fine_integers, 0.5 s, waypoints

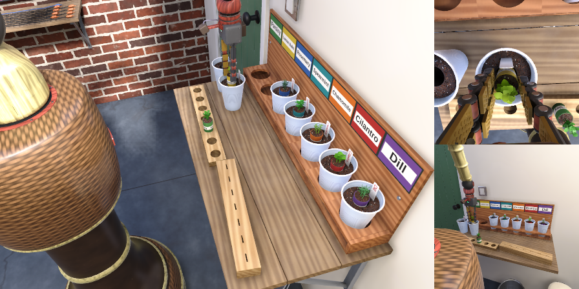R 643 58 144, 0 0 -100, -28 -96 0, 32. Base. Camera 169 -741 722, 32 64 -70, 86 -50 -6
64344,5814,14381,31106,-4370,-43,3178,0,0,0

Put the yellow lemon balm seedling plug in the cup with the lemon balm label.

64253,5806,12316,31097,-4372,-41,3888,-7,-6,1
